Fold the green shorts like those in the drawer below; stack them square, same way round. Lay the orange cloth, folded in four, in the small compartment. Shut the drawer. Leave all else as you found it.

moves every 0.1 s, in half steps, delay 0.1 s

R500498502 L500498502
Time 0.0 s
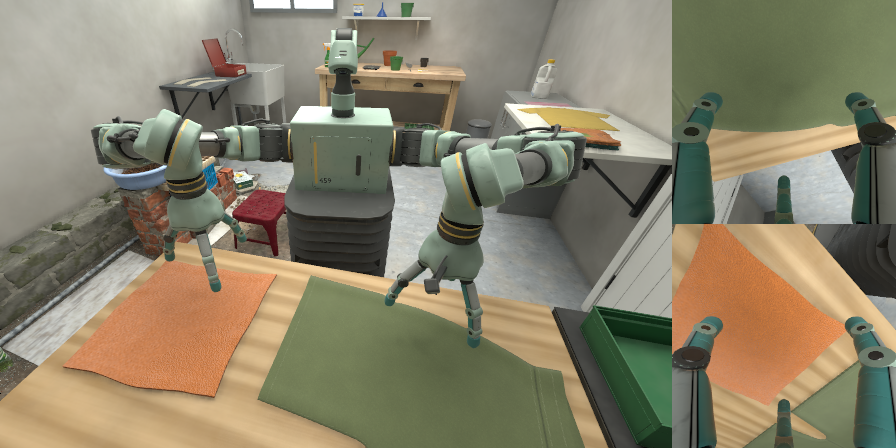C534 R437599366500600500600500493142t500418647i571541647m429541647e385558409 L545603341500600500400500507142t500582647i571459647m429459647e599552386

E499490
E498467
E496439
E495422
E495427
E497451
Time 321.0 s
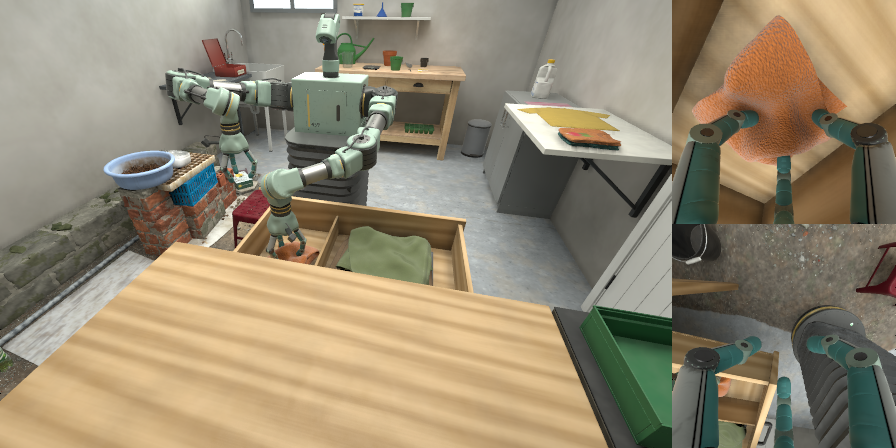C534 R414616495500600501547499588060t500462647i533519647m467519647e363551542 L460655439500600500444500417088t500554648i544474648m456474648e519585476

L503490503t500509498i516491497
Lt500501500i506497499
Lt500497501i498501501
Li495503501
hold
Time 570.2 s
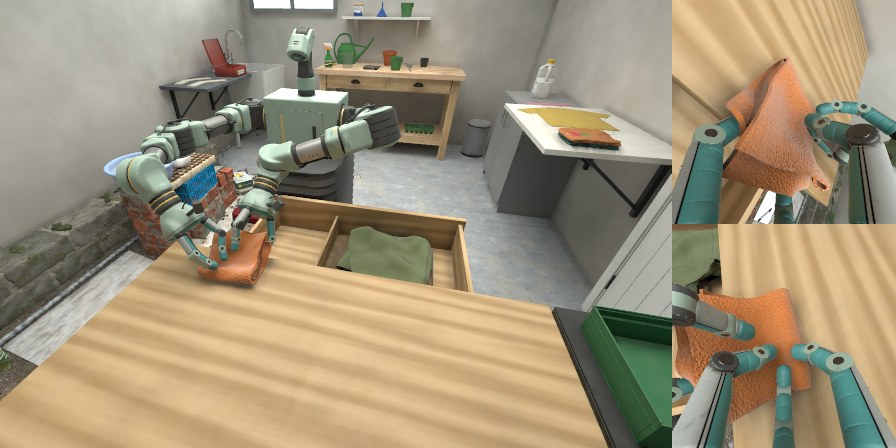C534 R430617383558577473428532438020t500482646i515509647m484509647e383575469 L444617395473566430477425439055t500536647i531482647m469482647e526556440

L504496509t500505500i505497500m495497500
L505498511
L503498514t500506500i505497500m495497500
L503496514t500504500i504498500
L503496514t500506500i505497500m495497500
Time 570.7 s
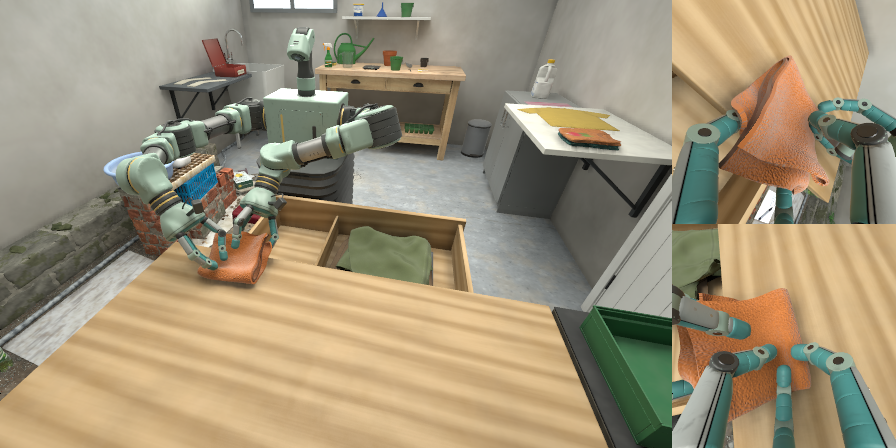C534 R430617383558577473428532438020t500482646i515509647m484509647e383575469 L444617397473566430477425438069t500543647i537478647m463479647e527555440

L505496513i504498500e500492502
L506498515t500506500i505497500m495497500e496496501
Rm495503503 L506498515t500504500
L503500514t500503500i503499500m497498500
Rm495503502 L502504508i502499500
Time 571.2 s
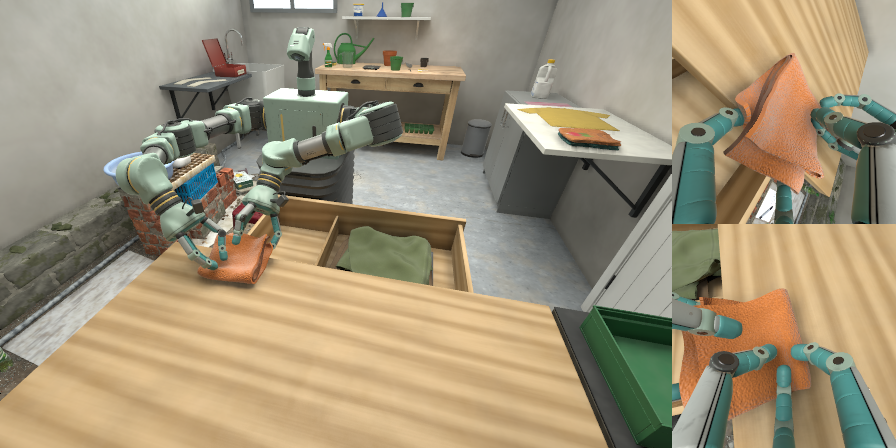C534 R430617383558577473428532438020t500482646i515509647m484509647e383575469 L445617400473566429477424439083t500550647i543475647m458475647e527554440

L501508506t500501500m498499500
L501510504
R501502504 L501510504t500501500i501499500
L501510504t500501500
hold
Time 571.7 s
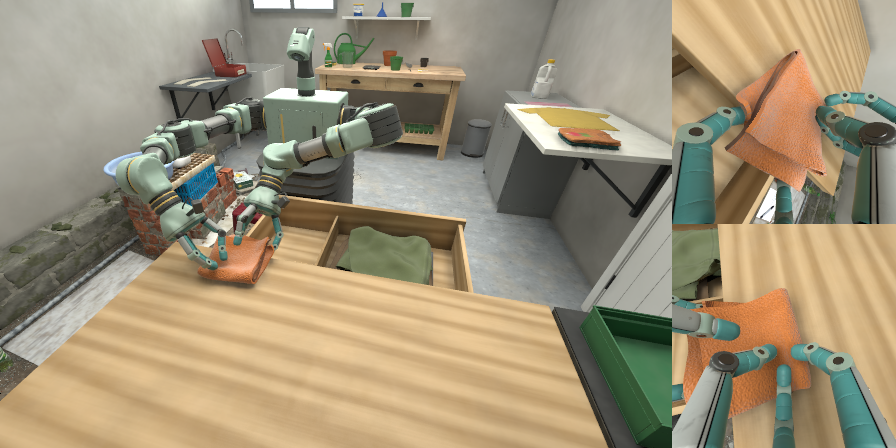C534 R430617383558577473428532438020t500482646i515509647m485509647e383575469 L445619401473566430477425438086t500551647i544474647m456474647e527555440

L500504502
hold
hold
hold
R499494504
R499486504
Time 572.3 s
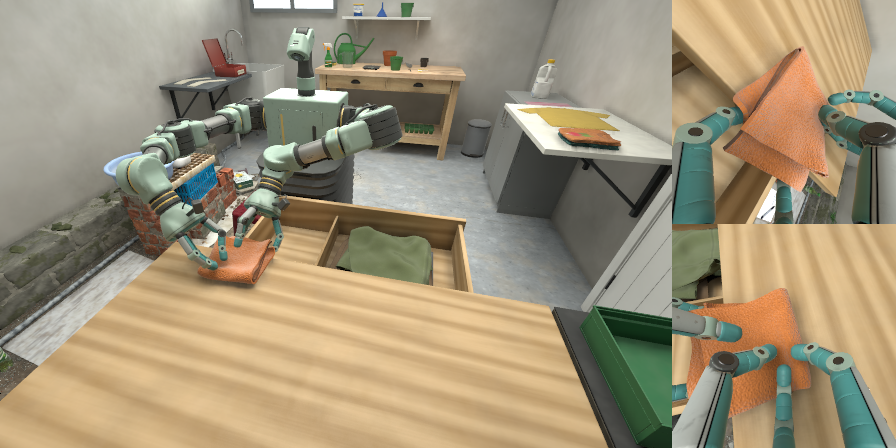C534 R430617383558577473428532438019t500482646i515509647m485509647e383575469 L445620401473566430477425439087t500552647i544474647m456474647e527556440

R497476505m494503501
R495468505
R492468508498500498500
R489472513497502497500t500496500i504502500m496502500
R483478522496502493500t500490500i509505500m495503499
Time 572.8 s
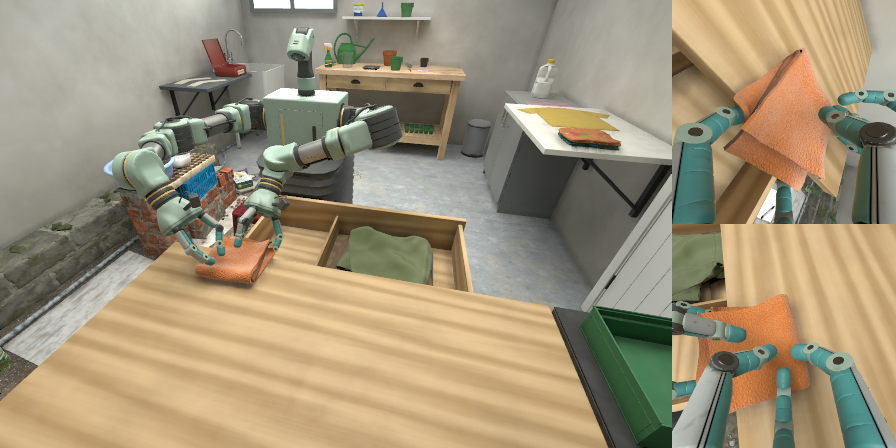C534 R429612383558576472429532438024t500482646i515509647m479512648e381572470 L445620401473566430477425438087t500552647i544474647m456474647e527556440

R478480530496502491500m497502499
R474484537496502491500
R473488541496502491500
R475488545496504491500
R478490546495504489500
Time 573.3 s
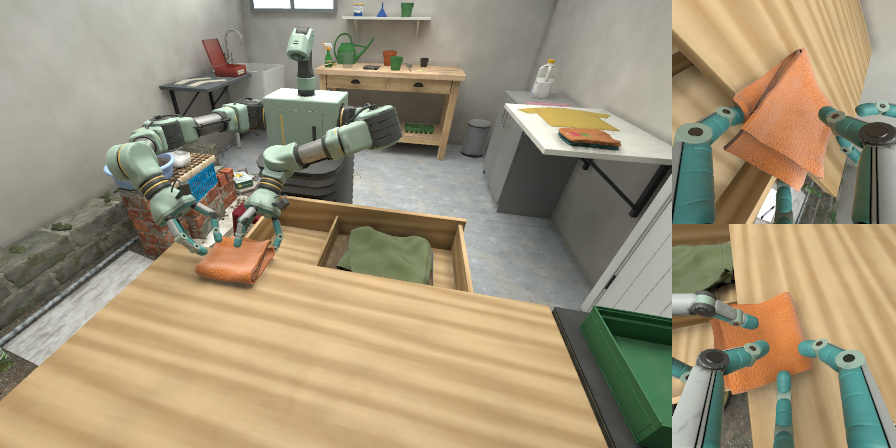C534 R424609389562572469429535438039t500472646i524514647m476514647e368574477 L445620401473566430477425439087t500552647i544474647m456474647e527556440

R486492546495504489500
R492496545493502489500
R500498545493504489500
R502502545493504489500e458522540
R502502547493506487500e458520538
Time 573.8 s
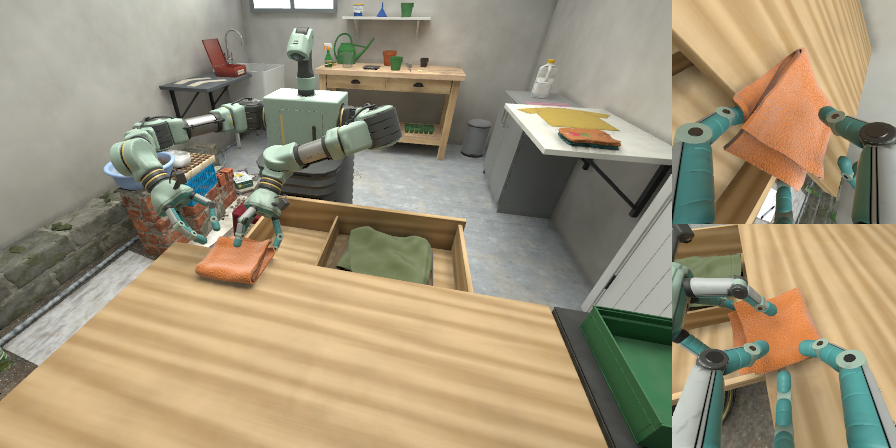C534 R422608398567565464430538439040t500472646i524514647m476514647e356578486 L445620401473566430477425439087t500552647i544474647m456474647e527556440

R502506547495506487500e460522540
R504506546493506487500e464528539
R504506544493506489500
R507506539494504491500
R510510535496504493500
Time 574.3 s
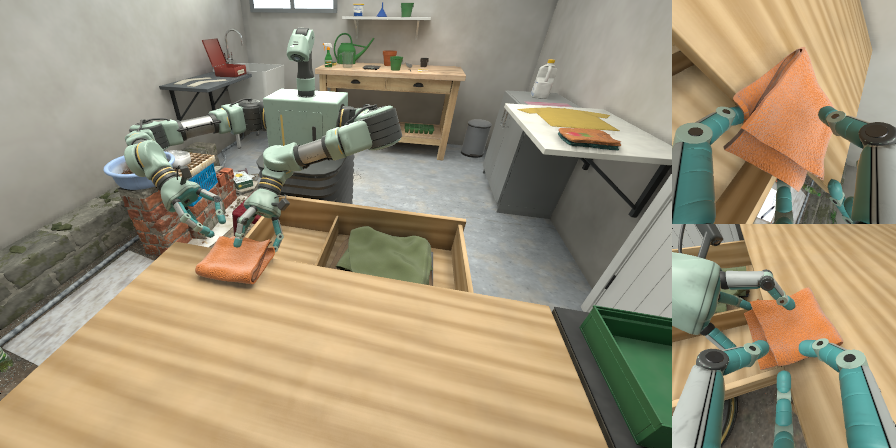C534 R422609408570557458431541440040t500472646i524514647m476514647e347583495 L445620401473566429477425439087t500552647i544474647m456474647e527556440

R518514527
R525512521
R526512517
R524510513
hold
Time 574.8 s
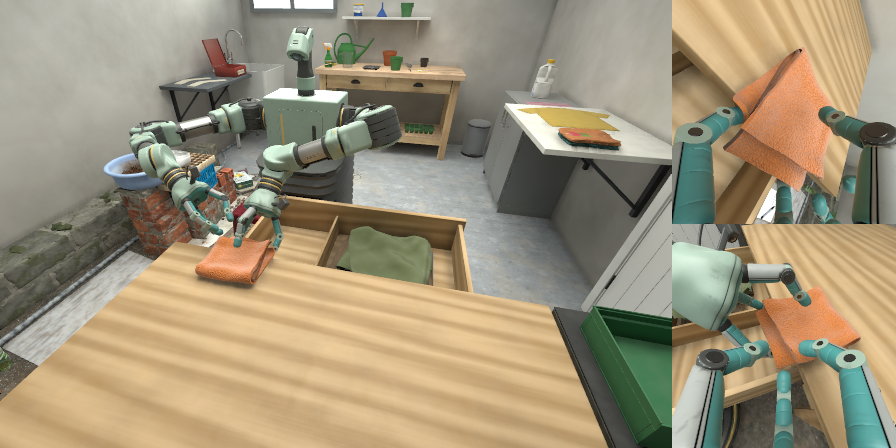C534 R426612412571555456431542441040t500472646i524514647m476514647e346585497 L445620401473566430477425438087t500552647i544474647m456474647e527556440

hold
R503498503
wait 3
R502496502
R504496499
hold
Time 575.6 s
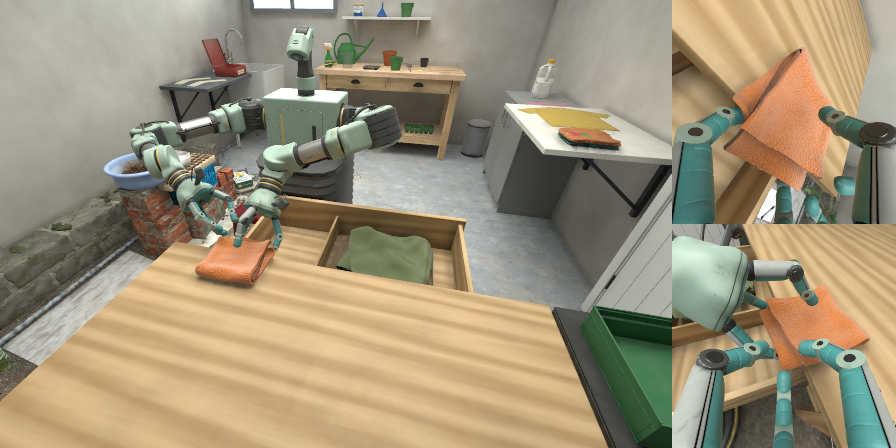C534 R427613413571555456431542441040t500472646i524514647m476514647e346585497 L445620401473566430477425439087t500552647i544474647m456474647e527556440

hold
hold
R497498495t500498500i502501500m498501500
R491500488500498500500t500497500i503501500m497502500
R486504483
R486506483
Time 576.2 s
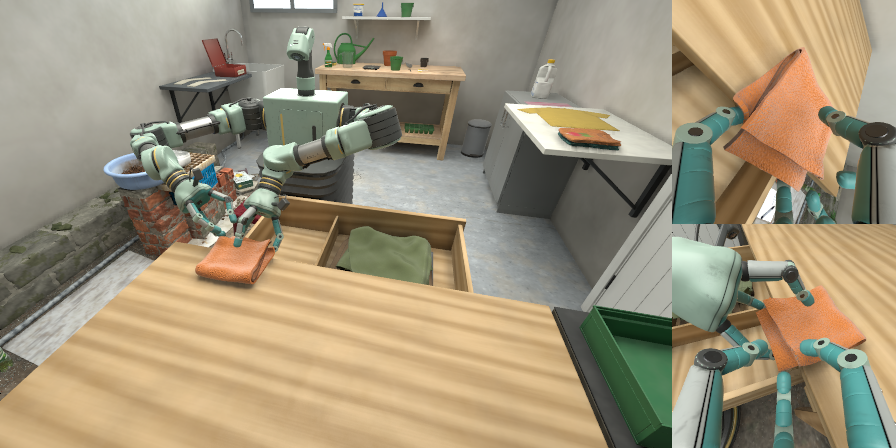C534 R426613411572555457432542440045t500470646i526515647m474515647e347586496 L445620401473566430477425439087t500552647i544474647m456474647e527556440

R490506482
R494502481
R499500480
R499500480
R499502480
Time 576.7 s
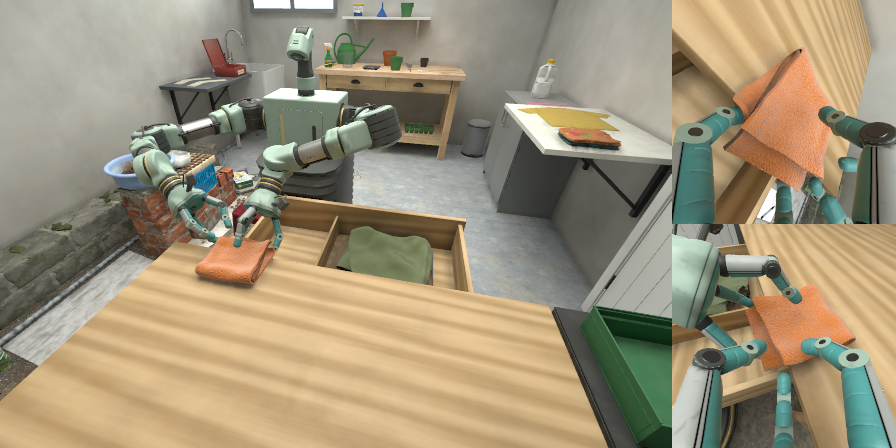C534 R424614406572555457432542440046t500469646i527515647m473516647e349587494 L445620401473566430477425439087t500552647i544474647m456474647e527556440

R500502482
R505498485
R512494489
R515492494498500500500
R518492496t500501500i498499499m502499499
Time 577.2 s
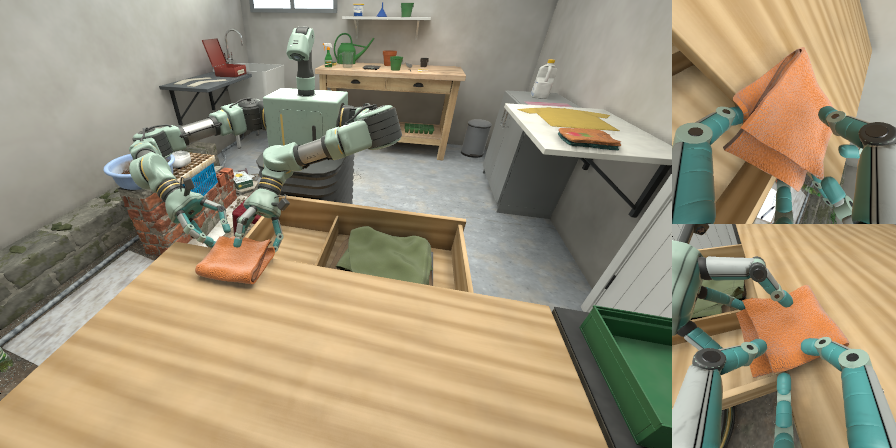C534 R425615403572555457432542440046t500469647i527515647m473516647e351587491 L445620401473566430477425439087t500552647i544474647m456474647e527556440

R514492499i499500500m501499500
R514490499t500501500i499500500
R512490499t500503499i495498499m505497499
R514490499t500502500i498499500m502499500
R515490501t500504499i495497498m506497498
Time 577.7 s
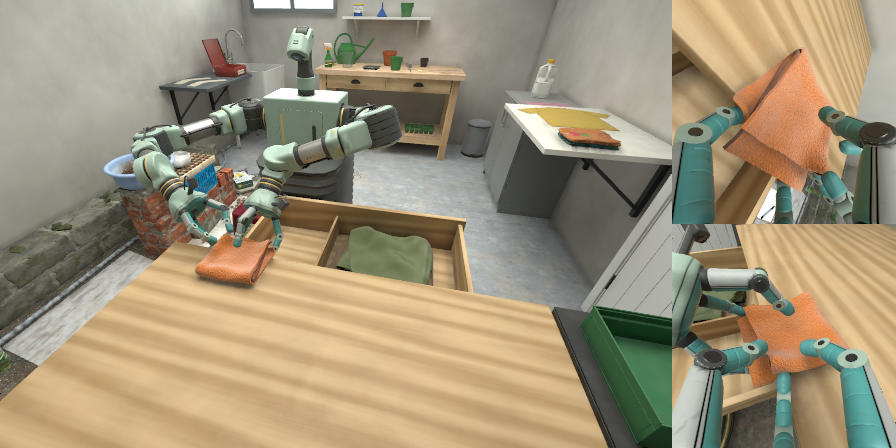C534 R428613402572554457432542440039t500472646i523514646m476514646e352586490 L445620401473566430477425439087t500552647i544474647m456474647e527556440

R513490501t500499500i501500500m500500501
R509492502t500499501m499501501
Rt500499501i502501501
hold
Rm499500500
hold
Rt500502500i498499500m502499500
Rt500504499i495497499m506497498
R500498502500502500500t500503500i498499500m504498500
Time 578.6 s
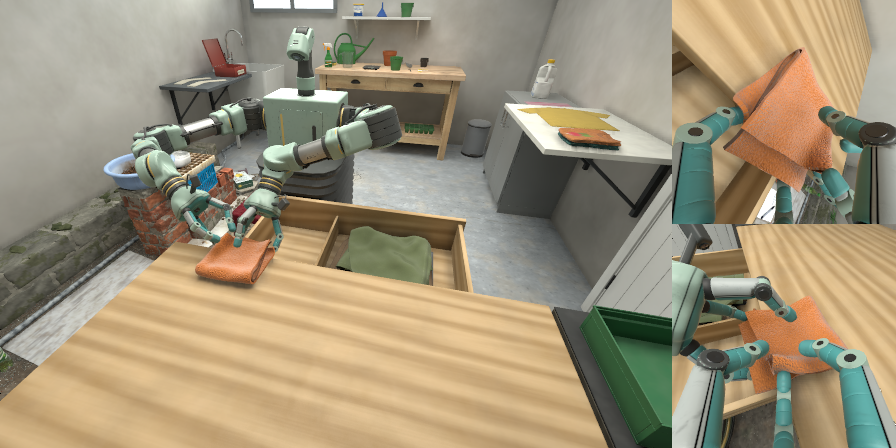C534 R429612402572554457432542440038t500473647i523513646m477513647e353586489 L445620401473566430477425439087t500552647i544474647m456474647e527556440

R500500502t500503499i497498499m504497498
R498502502t500509497i490495496m510494496
R499502504t500515494i483490491m517490491
R499502504t500515494i482490491m517490491
R499502504t500510496m513493494
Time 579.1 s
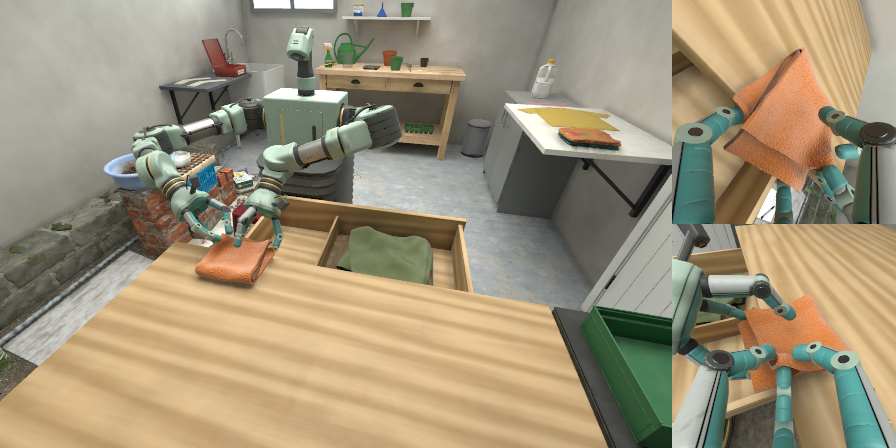C534 R429613402571554456431542440009t500486642i510506641m491505641e352586490 L445620401473566430477425439087t500552647i544474647m456474647e527556440

R498502502t500507498i490495496
R498502502m510495495
R499504504t500507498i489495495
R499504504t500508497i488494494m511494494
R497504505m512494494
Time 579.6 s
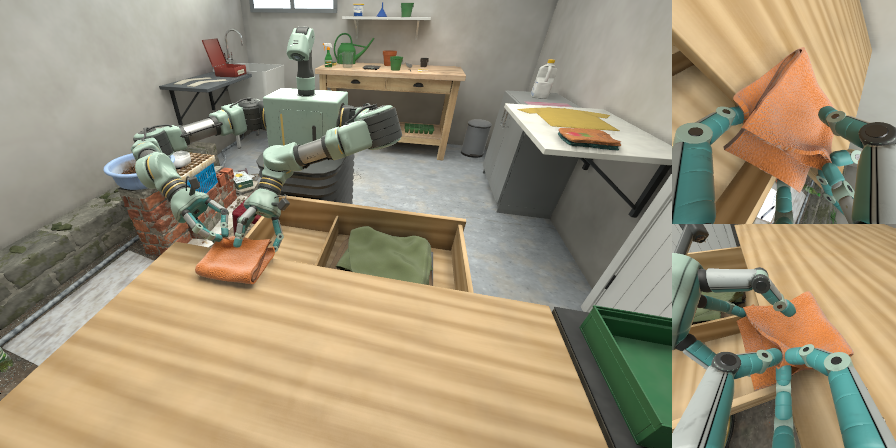C534 R428614402571554456431542440005t500489643i510505642m492504642e352587490 L445620401473566430477425439087t500552647i544474647m456474647e527556440

R497504505t500508496i487494493m513493493
R497504505t500509496
Ri487493492m513493492
hold
Ri486493492m514493492
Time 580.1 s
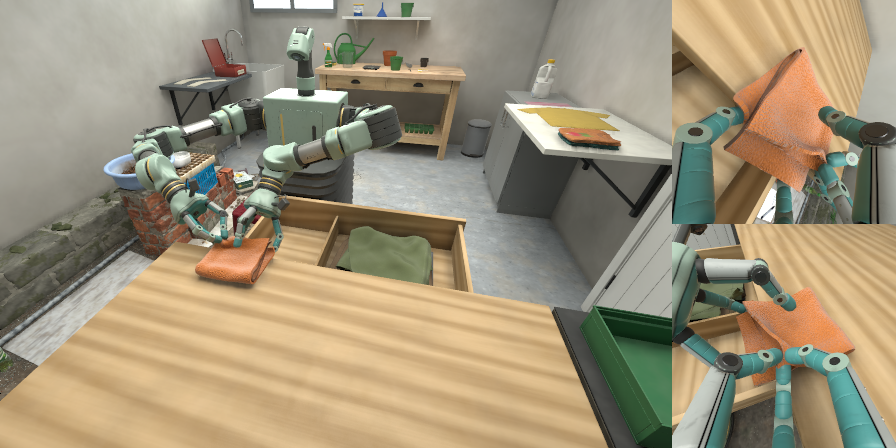C534 R427616403571554456431542440004t500490644i509504643m492504643e351588491 L445620401473566430477425439087t500552647i544474647m456474647e527556440

Rt500510495
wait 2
R501498504i485493491m514492491
R501498506
R502498508
R505498511
R505498513
R504498518
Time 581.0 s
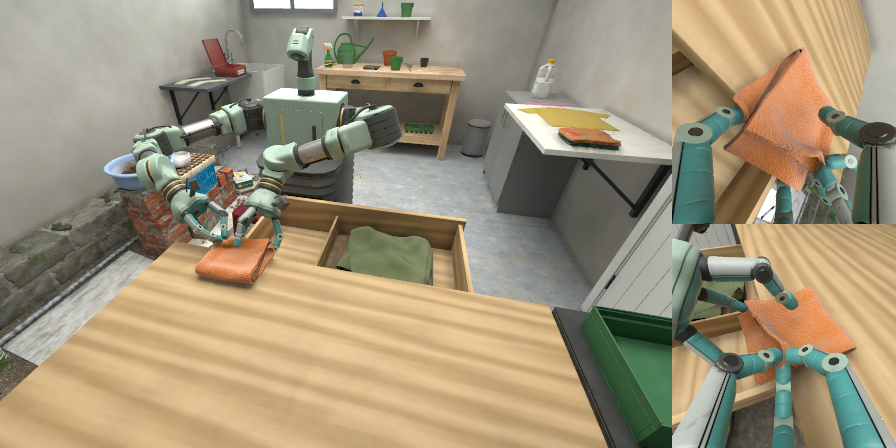C534 R427616404571554456431542440004t500490644i509504643m492504643e351588492 L445620401473566430477425439087t500552647i544474647m456474647e527556440

R504498518
R504498519
R504500519
R504500519
R504500519
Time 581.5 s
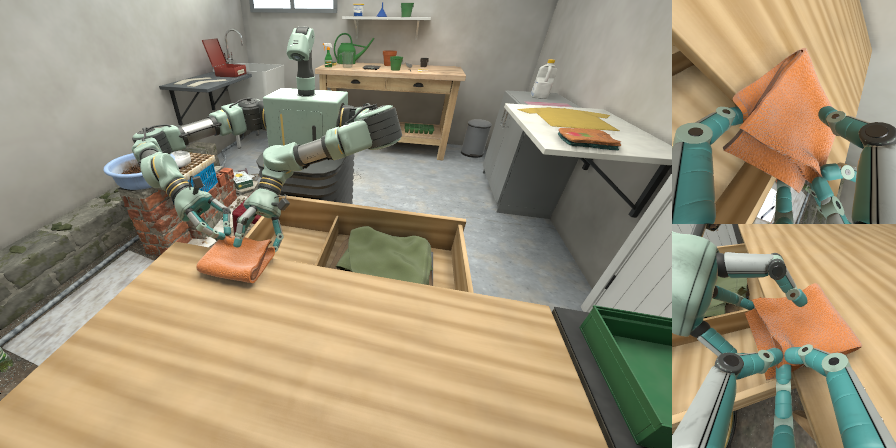C534 R428616408571554456431542440004t500490644i509504643m492504643e349588494 L445620401473566430477425439087t500552647i544474647m456474647e527556440

R504498519
R504498518
R503498514
R502498510
R502498508
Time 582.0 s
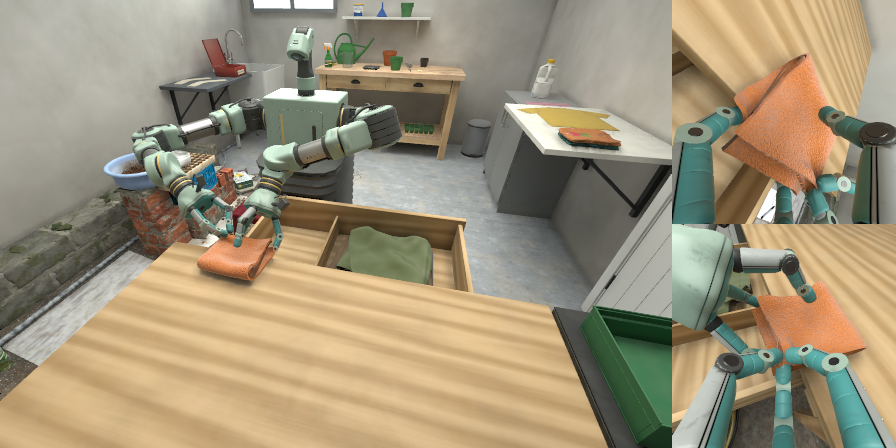C534 R428616411571554456431542440004t500490644i509504643m492504643e347588496 L445620401473566430477425439087t500552647i544474647m456474647e527556440

hold
hold
hold
R506488501i486493491
R510480498502498500500t500506497i491496495m509495495
R512478497t500495501i502502501m497502501
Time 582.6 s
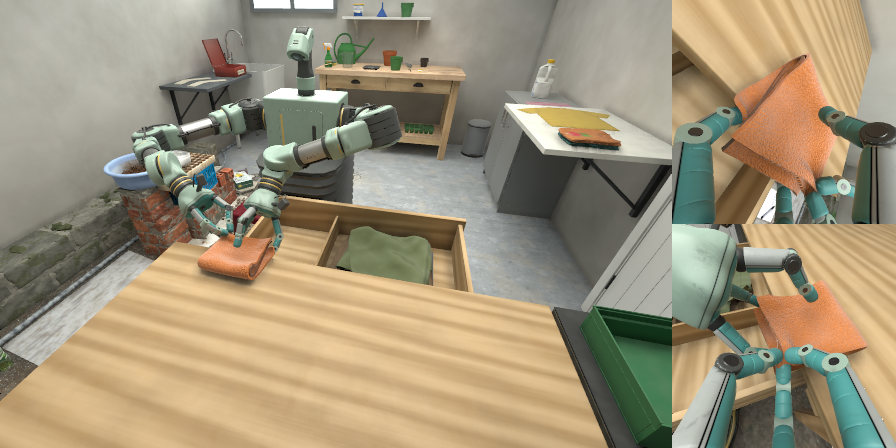C534 R429615411572554456432542440004t500490644i509504644m492504643e347587495 L445620401473566430477425439087t500552647i544474647m456474647e527556440

R508484498t500491503i507505503m492506503
R506490501500500500500t500486502i512508503m487509503
R504490501t500492502i509506503m491506503
R506490501t500491500i509506501m491505501
R506490501t500497500i504502500m496502500
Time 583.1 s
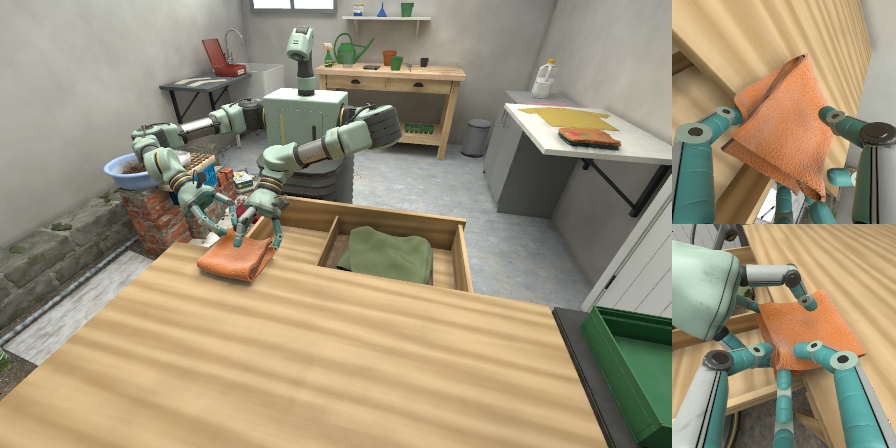C534 R430613410572554457432543440031t500476647i520512647m480512647e348586494 L445620401473566430477425439087t500552647i544474647m456474647e527556440

R506490501t500494500i506503500m494503500
R502490502
R497492503i503502500
R489494505
R485496506
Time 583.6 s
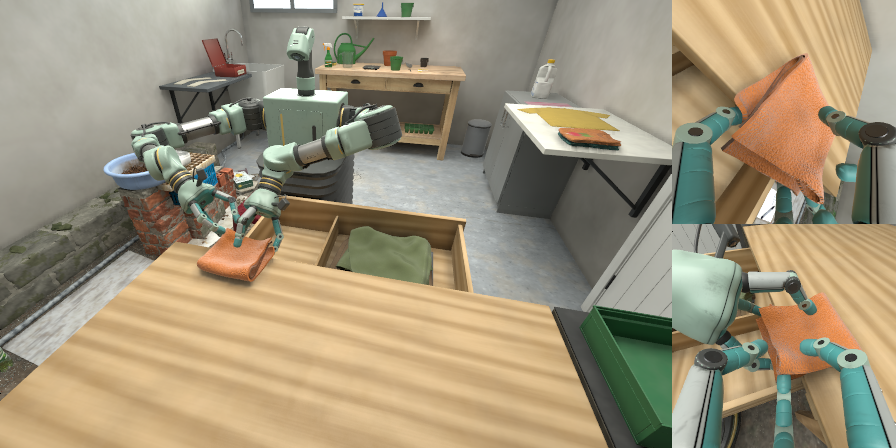C534 R429612410572554457432543440043t500470647i526515647m474515647e348585494 L445620401473566430477425439087t500552647i544474647m456474647e527556440

R483496508
R483498508
R481498508
R481498508
R481496508
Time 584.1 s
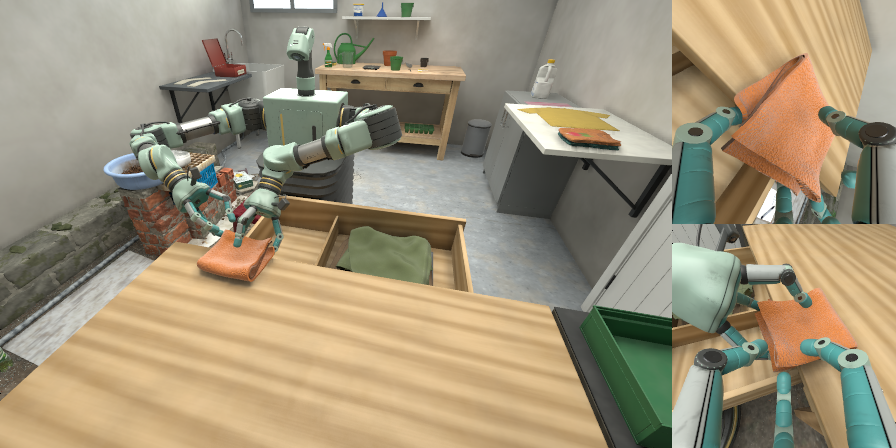C534 R425612412572554457432543440044t500470647i526515647m474515647e346586497 L445620401473566430477425439087t500552647i544474647m456474647e527556440

R483496508
R483498508
hold
R495498503
hold
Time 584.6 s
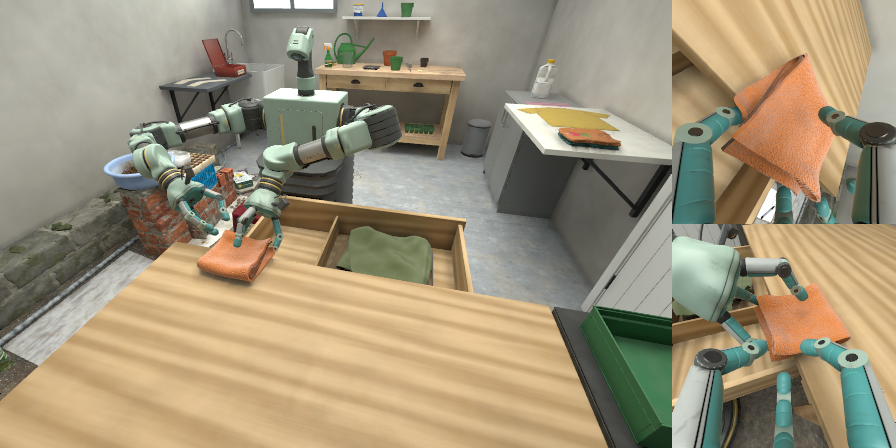C534 R422612413572554457432543440044t500470647i526515647m474515647e344586499 L445620401473566430477425439087t500552647i544474647m456474647e527556440

hold
hold
R503496503 L501494504500498500500i500501500
R499496506 Lt500496500i495503500m505503500
R496494509500500502500 L501492504t500497500i497502500m502502500
R492492512 L501492504m503502500
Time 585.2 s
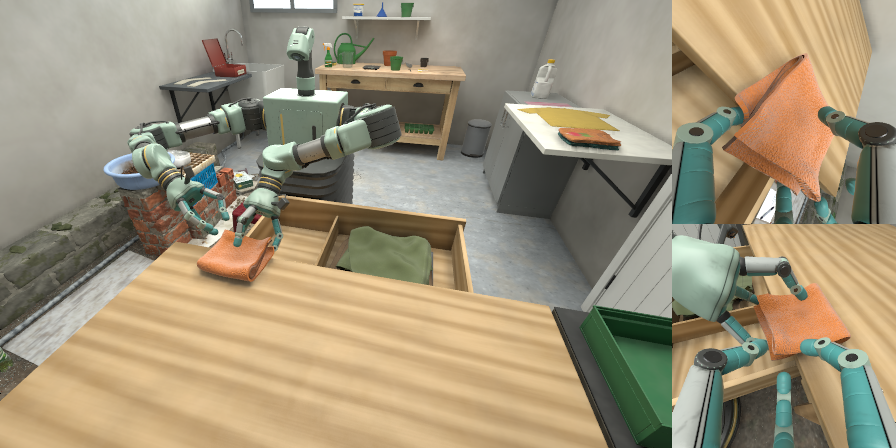C534 R421612413572555457432543440044t500470647i526515647m474515647e344586500 L445620401474566429477425438081t500549647i542476647m458475647e526555440

R489490515501502504500 L501490504500498500500t500493499i493504499m507505499
R486488518501502504500 L503490503t500495500i496503500m504502500
R483486522503502505500 L502490502t500495500i496503500m504503500
R481484525503502505500 L500490502i498501500m502501500
R480484527503502505500 L500492502t500495500i493504499m507504499
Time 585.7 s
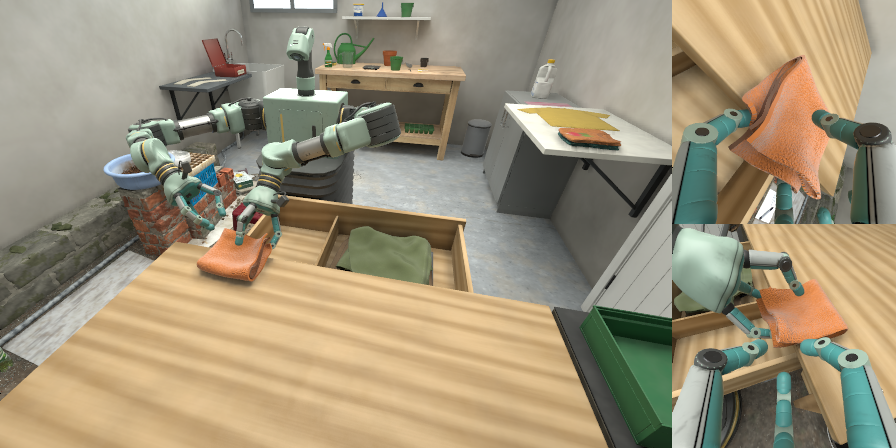C534 R418610417570557457430541442044t500470647i526515647m474515647e342583503 L445618401475566429478425438070t500543646i537479647m463479647e526554440

R478484528503502505500 L501492504498498500500t500495500i495502500m505502500
R478482528503502505500 Lt500495500i496502500m504502500
R476482528503502505500 L501494504t500498500i498501500m502501500
R478484528503502505500 L501496504t500495499i493504498m507504498
R477484526501502506500 L501496504t500495500i496502500m504503500
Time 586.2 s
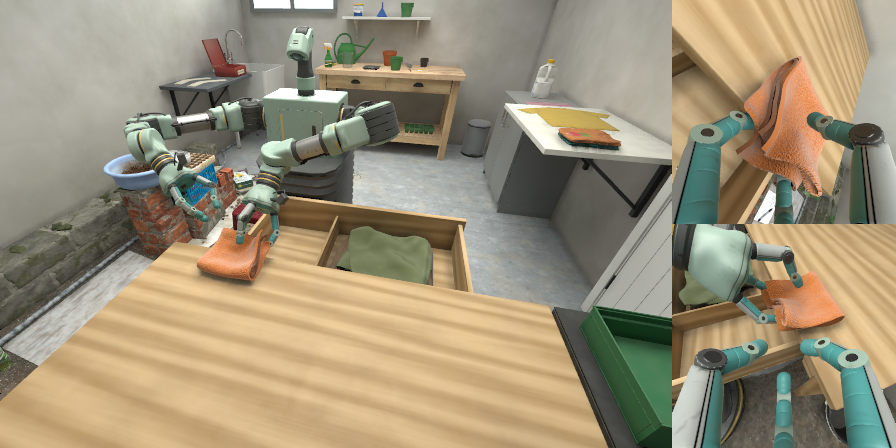C534 R412607422567561457427540444044t500470647i526515647m474515647e338580508 L445617401475565428478424438057t500537646i531482646m469482646e525554440

R481486523501500506500 L501496504500498500500i497502500m504502500
R483486522501500504500e491484516 Lt500496501i498501501m503502501e496504499
R486488520503500503500 L501496504t500498500i499500500m501500500
R489490515 Lt500496499i495503499m504503499
R494492512 L499496504t500496500i498501500m503502500
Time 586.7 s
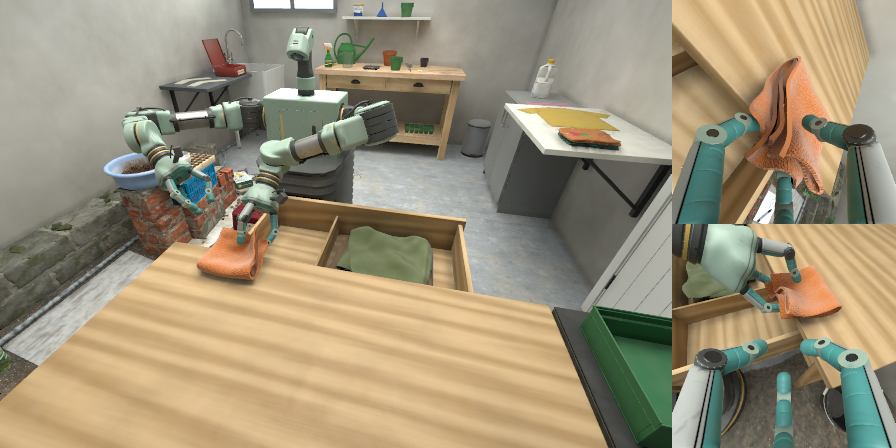C534 R408605427565563458426539445044t500470647i526515647m474515647e336577513 L445617402476565428479424438046t500531646i527484646m473484646e525553440

R497494507500500502500 L498496502500498500500t500496500i497502500m504502500
R499494506 Lt500499500m501500500
Lt500496498i493504498m506503498
Lt500499500i499500500m501501500
Lt500496500i496502499m505503499
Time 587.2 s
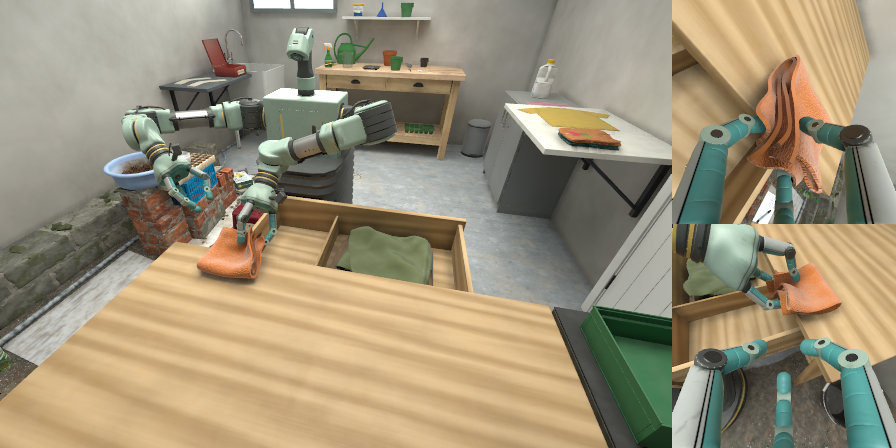C534 R407604428564564458426538445044t500470647i526515647m474515647e336576514 L444617402477565428479424438036t500526645i523487646m478487646e524553440

Lt500495499i494503498m507504498
Lt500500501i498501500m502501500
Lt500503501i501499501m497498501
Li503498502
Li502498501m496497501
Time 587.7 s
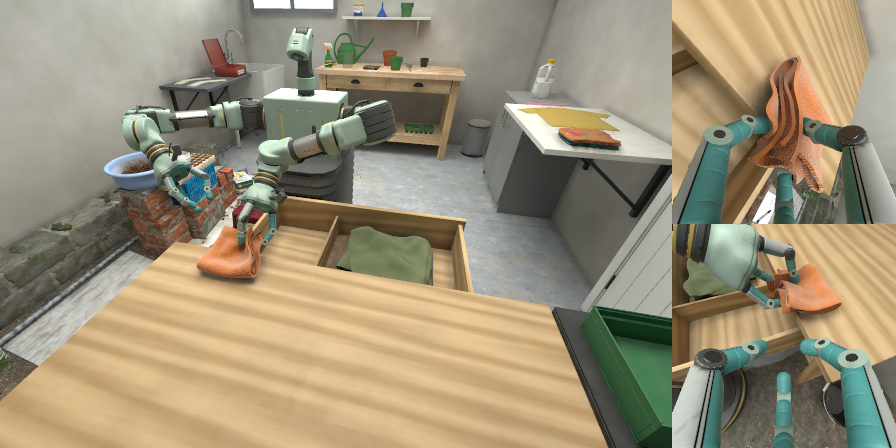C534 R407604428564564458426538445044t500470647i526515647m474515647e336576514 L444617402477565428479424438037t500526647i523487646m477487646e524553440

Lm498498501
hold
Lm501500500
Li499500500
Lm502501499
Li499501500
Lt500498500i497502499m504502499
L503496503t500494498i493504497m507504497
Lt500499500i498501500m501501500
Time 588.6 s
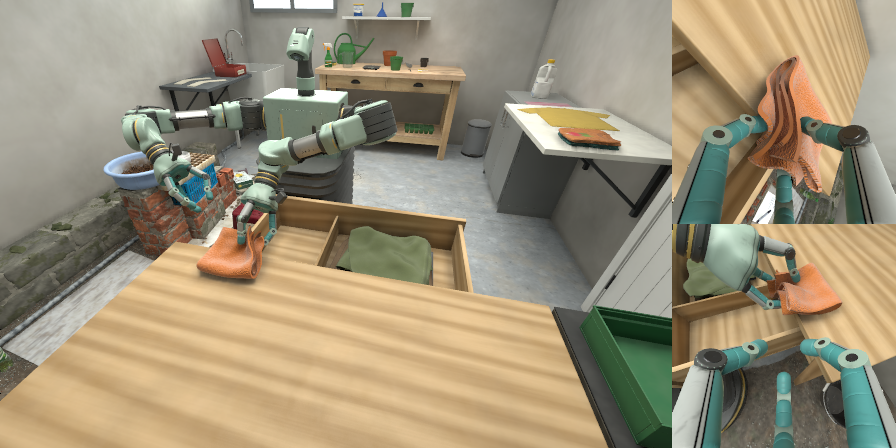C534 R407604428564564458426538445044t500470647i526515647m474515647e336576513 L444617402477565428479424438036t500526647i523487647m477487646e524553440

Lt500497499i495503499m504502499
Lt500495498i492504497m507504497
Lt500493498i490505496m509505497
L502496502m508504497
Li493503497
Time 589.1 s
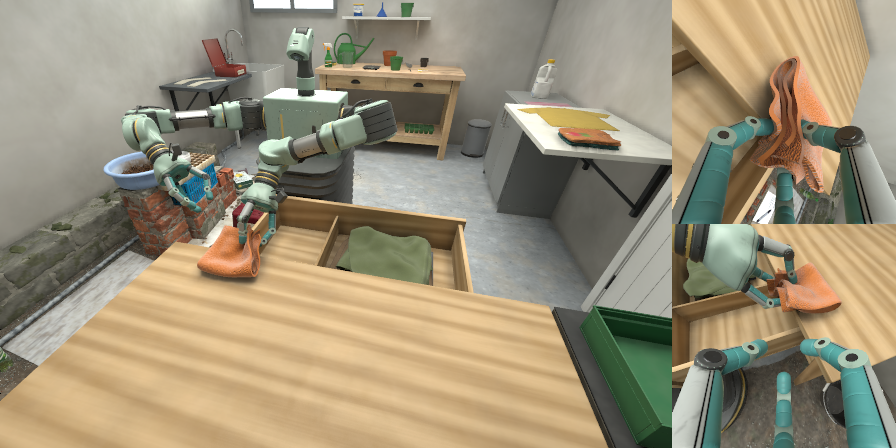C534 R407604428564564458426538445044t500470647i526515647m474515647e336576513 L444617402477565428479424438023t500519644i518491645m482491644e524553440

L503494503t500497499i493503497m507502498
hold
Li492503497
L503496503t500497499m506502498
hold
Li492503497
Lm507503498
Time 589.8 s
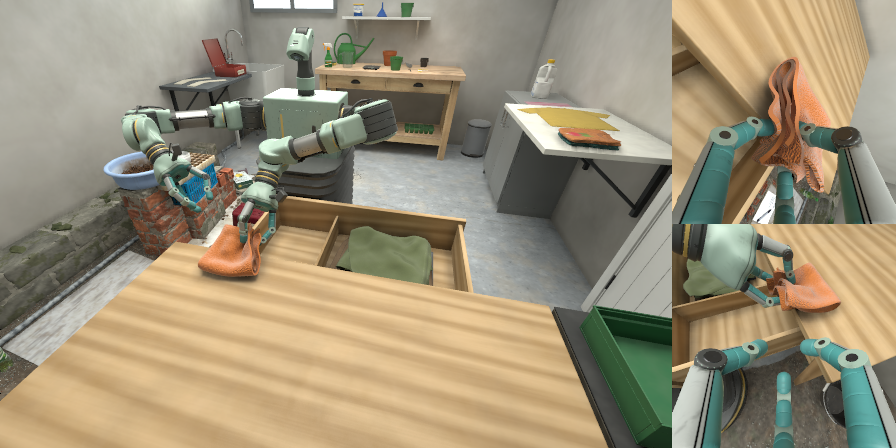C534 R407604428564564458426538445044t500470647i526515647m474515647e336576513 L444616403477565428479424438021t500517644i517491645m483492645e524553440

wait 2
L503496503t500497499
L505494505i492504497
L506490507
L507488511
L507484515502500502500
L511482520m508502497
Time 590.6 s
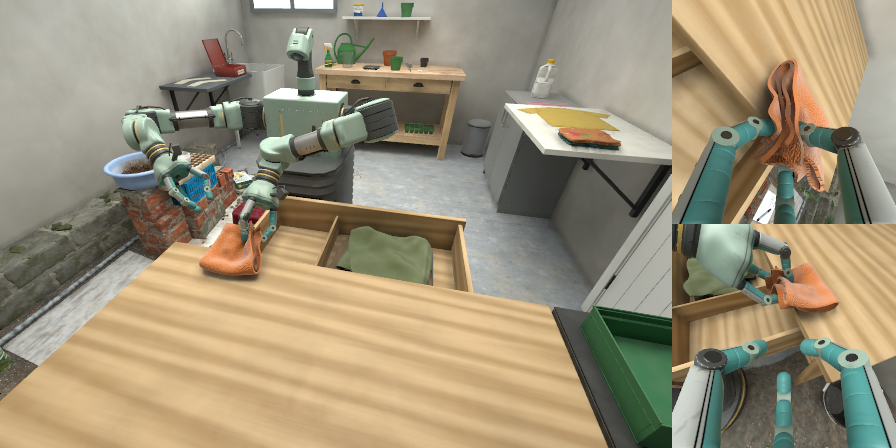C534 R407604428564564458426538445044t500470647i526515647m474515647e336576514 L445615404477566428479425438020t500517644i517492645m483492645e525552441

L513480522
L514480525e508480506
L515482527502502500500
L517484531
R502498502 L521490536504500499500
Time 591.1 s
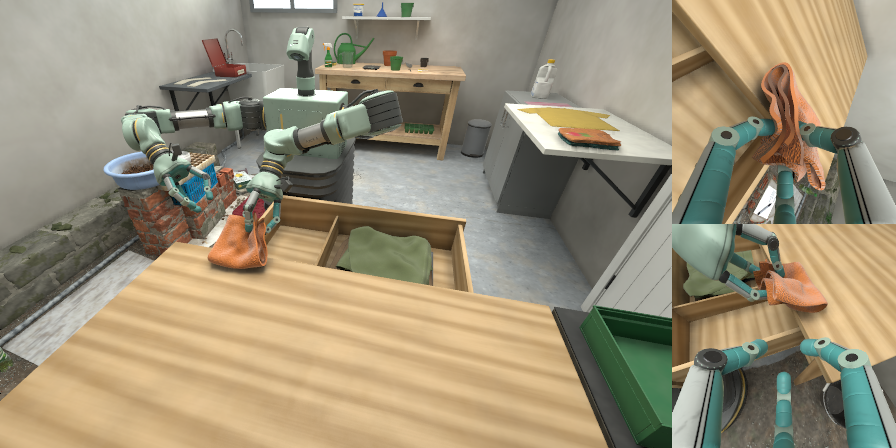C534 R407604428564564458426538445044t500470647i526515647m474515647e336576513 L448612409476567429479425437020t500517644i517492645m483492645e527547442

L524492542504500499500
L526496543
L529498547503500497500
L530500549503500497500
L530500549505500497500
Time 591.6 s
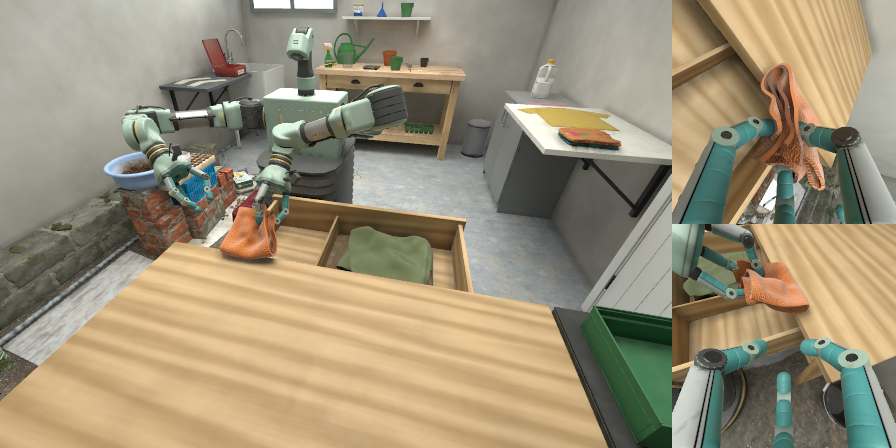C534 R407604427564564458426538445044t500470647i526515647m474515647e336576513 L453611418477569431478427435020t500517644i517492645m483492645e530545444

L529500547i491503497
L528502541506500499500
L523506536506500499500t500496499e507494505
L519510530506498499500
L517518529506498499500m508503497
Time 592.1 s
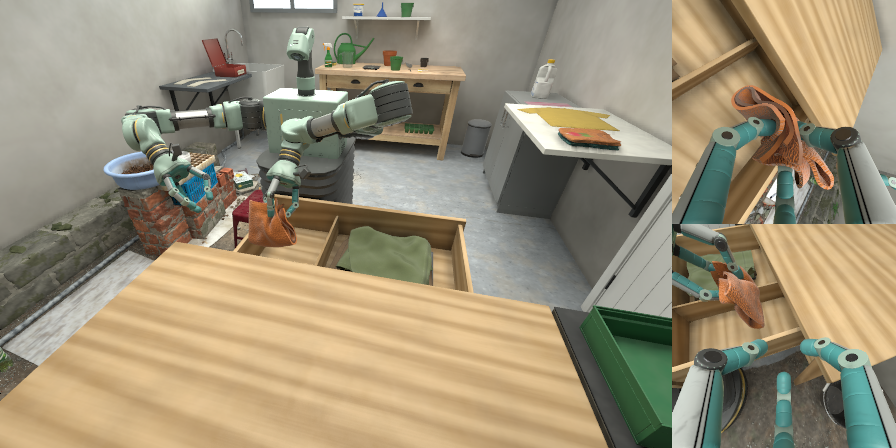C534 R407604427564564458426538445044t500470647i526515647m474515647e336576513 L458613427477572434478430432020t500516645i517491646m483492645e532543445

L516526527506498499500i491504496
L516534523506500499500
L513536520506500499500t500496499
L510536516506500499500
L509536514506498499500m509503497
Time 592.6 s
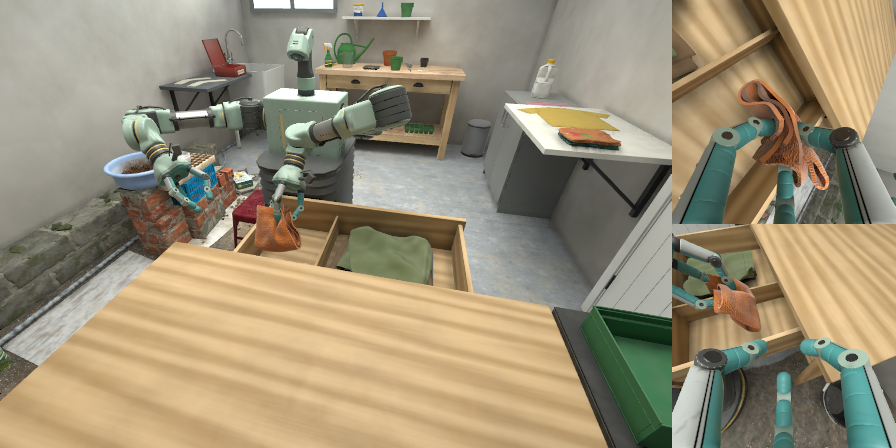C534 R407604427564564458426538445044t500470647i526515647m474515647e336576513 L461620431479575437477433429019t500516645i516491646m483492645e532546443

L507534513
L507530511
L506524509502500500500
L506520507t500496498i490505496m509504496
L505514505502500500500
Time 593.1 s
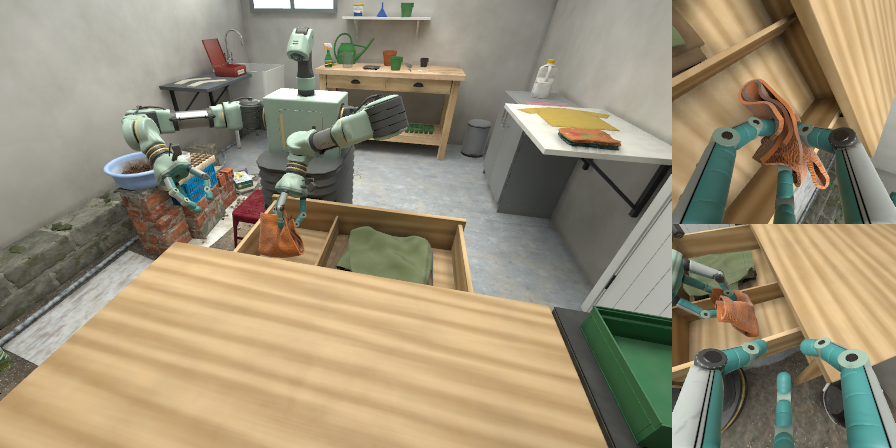C534 R407604427564564458426538445044t500470647i526515647m474515647e336576513 L462627433480576439477435427019t500516645i517491646m483492646e530551441

L503508503
L502504502
hold
hold
hold
